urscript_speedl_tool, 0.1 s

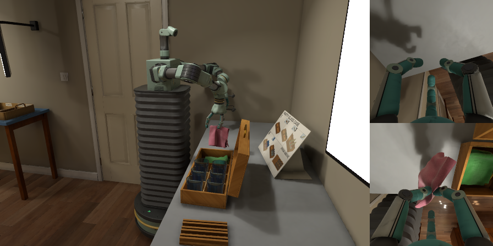R 207 492 1514, 0 100 0, -67 0 -75, 44, tips 0 -7 145, 6 8 144, -63 36 147. L 295 490 1968, 0 100 0, -5 0 -100, 40, tips 0 28 147, 24 -14 147, -24 -14 146. Base. Camera 670, 0 29 96, 100 1 0

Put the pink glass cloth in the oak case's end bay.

speedl(in_tool([0.021, 0.049, 0.016, 0.00, 0.00, -0.52]), a=5) # right
rq_move(202) # right
set_thumb([0.000, 0.000, 0.000]) # right
set_index([0.000, 0.000, 0.000]) # right
set_middle([0.000, 0.000, 0.000]) # right
speedl(in_tool([0.000, 0.000, 0.000, 0.00, 0.00, 0.00]), a=5) # left
rq_move(183) # left
set_thumb([0.000, 0.000, 0.000]) # left
set_index([0.000, 0.000, 0.000]) # left
set_middle([0.000, 0.000, 0.000]) # left
set_base([0.000, 0.000, 0.00])
